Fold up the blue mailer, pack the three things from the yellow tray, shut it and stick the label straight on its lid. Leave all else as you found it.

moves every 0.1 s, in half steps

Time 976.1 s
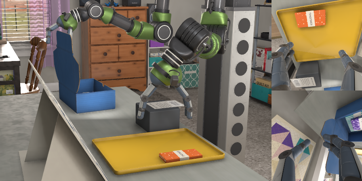C513 R413554689457573446590538480033t500474645i512525646m488524646e528547751 L524584534499600501402499481123t500571645i512430646m488430646e568540618

L568546377498468499500
L547544418498482499500
L525526457
hold
hold
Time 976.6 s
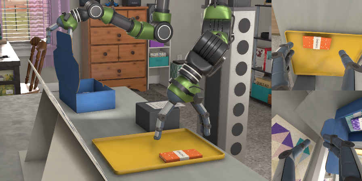C513 R413554689457573446590538480033t500474645i512525646m488524646e528547751 L533591517499600501405500467123t500571645i512430646m488430646e569534607

hold
hold
hold
hold
L500498504
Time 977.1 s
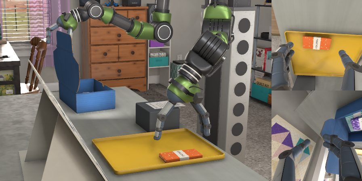C513 R413554689457573446590538480033t500474645i512525646m488524646e528547751 L533591517500600501405500467123t500571645i512430646m488430646e569534607

hold
hold
hold
hold
L498534503
L495568504500498500500
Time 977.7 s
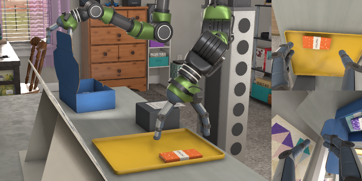C513 R413554689457573446590538480033t500474645i512525646m488524646e528547751 L532592518500600501405500467123t500571645i512430646m488430646e569535607

L495586504
L498576503
L501554503
L501534503t500496500i500505500m500505500
L501518503t500488500i500513500m500512500
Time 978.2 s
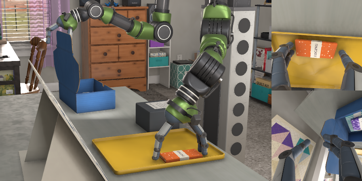C513 R413554689457573446590538480033t500474645i512525646m488524646e528547751 L532606518500600501406500467121t500570645i512431646m488431647e568534606

Lt500488500m500512500
Lt500488500i500513500m500513500
Lt500499500i500502501m500502501
Lt500496502i500504502m500504502
Lt500492502i500507502m500507502
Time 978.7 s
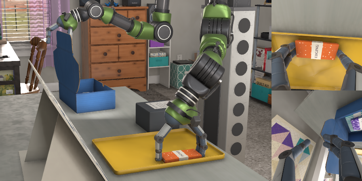C513 R413554689457573446590538480033t500474645i512525646m488524646e528547751 L532606518500600501406501467108t500562645i512437646m488438646e568533606

Lt500490502i500510502m500509502
L502502504
L502494504m500510501
L501478506
L500436507
L496392514499502502500
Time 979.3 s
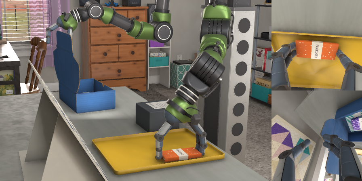C513 R413554689457573446590538480033t500474645i512525646m488524646e528547751 L532604518500600501406500467105t500561646i512439647m488439646e568534607

L484368537499510502500
L468372565500520500500
L453404598500532500500
L439440620501540498500
L431470636501546498500
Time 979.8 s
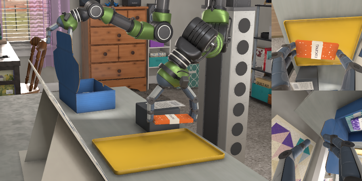C513 R413554689457573446590538480033t500474645i512525646m488524646e528547751 L525582530500600500402499480105t500561646i512439647m488439646e568539616

L428486644500548500500
L427492646502550501500
L427496646502550501500
L427496646502550501500
L427496646502550501500
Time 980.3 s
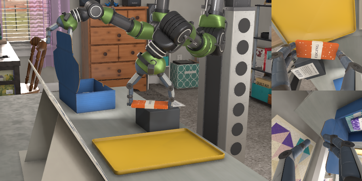C513 R413554689457573446590538480033t500474645i512525646m488524646e528547751 L510580558500600500401500514105t500561646i512439647m488439646e567544631

L427496646502550501500
L427496646502550501500
L427498646502550501500
L427496646502550501500
L428498644502550501500
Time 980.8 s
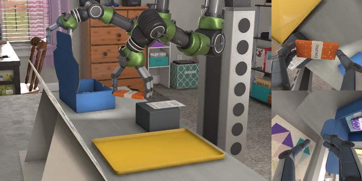C513 R413554690457573446590538480033t500474645i512525646m488524646e528547751 L497580584500600500410500543105t500561646i512439647m488439646e568545641

L427496643502550501500
L425498642500550500500
L423498641500550500500
L421500641502550501500
L419502640502550501500
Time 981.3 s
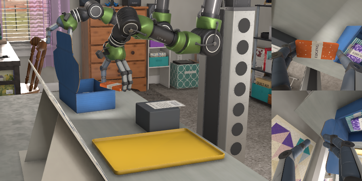C513 R413554690457573446590538480033t500474645i512525646m488524646e528547751 L480580615500600499432501574105t500561646i512439647m488439646e564545644

L417502639502548501500
L418504638502544501500
L417506636502530501500
L418508638
L418510638502506501500
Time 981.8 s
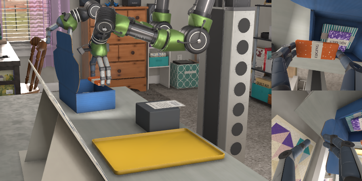C513 R413554690457573446590538480033t500474645i512525646m488524646e528547751 L463581642500600500454500589105t500561646i512439647m488439646e554543647

L422512631
L445510595
L469506554
hold
hold
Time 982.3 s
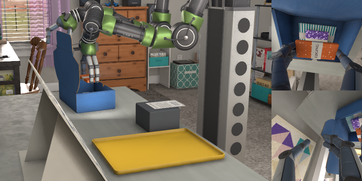C513 R413554690457573446590538480033t500474645i512525646m488524646e528547751 L453583660500600500455500589105t500561646i512439647m488439646e546541650

L503498499
L503498499
hold
hold
L504498498
hold
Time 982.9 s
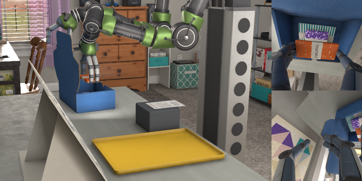C513 R413554690457573446590538480033t500474645i512525646m488524646e528547751 L453583660500600500455500589105t500561646i512439647m488439646e546541650

hold
hold
hold
L503520499
L503542499
L504554498
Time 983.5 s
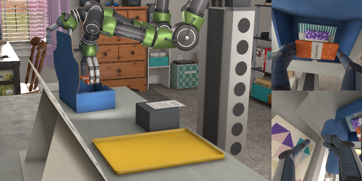C513 R413554690457573446590538480033t500474645i512525646m488524646e528547751 L453585659500600500455500589105t500561646i512439647m488439646e547541650

L503554499
L501548498
L503546499t500490502i500507501m500508502
L503540499
L502532501t500492501i500506501m500506501
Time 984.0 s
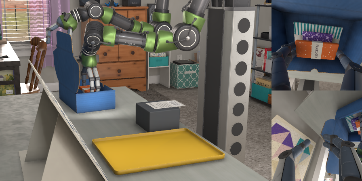C513 R413554690457573446590538480033t500474645i512525646m488524646e528547751 L453595659500600500455500589105t500561646i512439647m488439646e547541650

L502520501t500498500i500502500m500502500
Lt500501500i500499500m500499500
Lt500502500i500498500m500498500
Lt500503500i500497500m500497500
Lt500504500i500496500m500496500
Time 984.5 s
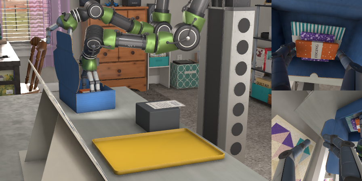C513 R413554690457573446590538480033t500474645i512525646m488524646e528547751 L453598659500600500455500589110t500564645i512436646m488436646e547541650

Lt500504500
hold
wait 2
L503494499
L503474499
L504446498
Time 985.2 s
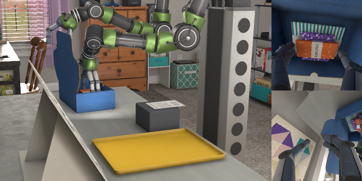C513 R413554690457573446590538480033t500474645i512525646m488524646e528547751 L453597659500600500455500589118t500568645i512433646m488433646e548541650

L508406491
L516378482499504502500t500496500i500505500m500505500
L529382466500518504500t500488500i500513500m500513500
L538406455498536506500t500488500i500513500m500513500
L540440455498556511500t500488500i500513500m500513500
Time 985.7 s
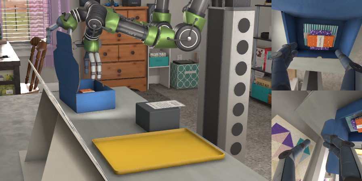C513 R413554690457572446590538480033t500474645i512525646m488524646e528547751 L456578655498600500461499592098t500559646i512443646m488443646e548542649

L536464459495572518500t500488500i500513500m500513500
L535476463491574532500t500488500i500513500m500513500
L536482466486570548500t500488500i500513500m500513500
L537484467481564557500t500488500i500513500m500512500
L535484470473562561500t500488500i500512500m500512500
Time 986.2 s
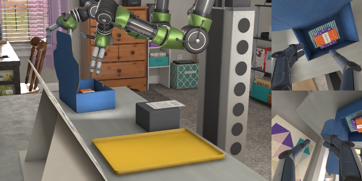C513 R413554690457573446590538480033t500474645i512525646m488524646e528547751 L463572647474597499507503600064t500542646i512461646m488461646e556544648

L533484471464562558500t500488500i500512500m500512500
L530486471457560553500t500488500i500510500m500511500
L527486472450562546500t500496499i500503500m500503500
L525488475448558538500t500497500i500502500m500502500
L517490485458544526500t500498499i500501500m500501500
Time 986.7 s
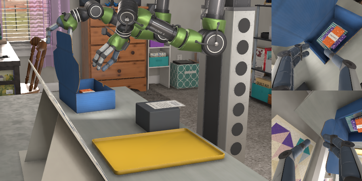C513 R413554690457573446590538480033t500474645i512525646m488524646e528547751 L467569642442581493538534586040t500529645i512472646m488472646e573547651

Lt500494499i500504499m500504499
Lt500499500i500501500m500501500
Lt500497500i500503500m500503500
Lt500500501i500500501m500500501
Lt500496500i500503500m500503500
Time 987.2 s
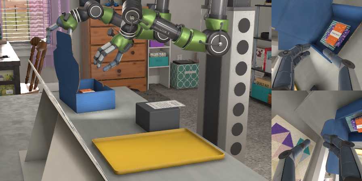C513 R413554690457573446590538480033t500474645i512525646m488524646e528547751 L468568640435575491546549574034t500526645i512475646m488475646e576547652

L505498496491510504500t500501500i500500501m500500501
L507494488470528510500
L510492480453546515500i500499500m500499500
L510488476439558514500
L509486475434562511500
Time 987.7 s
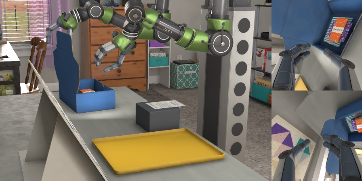C513 R413554690457573446590538480033t500474645i512525646m488524646e528547751 L469567637428569490555565552034t500526645i512475647m488475647e579547653

L506488475433564505500
L503486476434564499500
L500486474433564493500
L496484472435564487500
L492484471435564483500
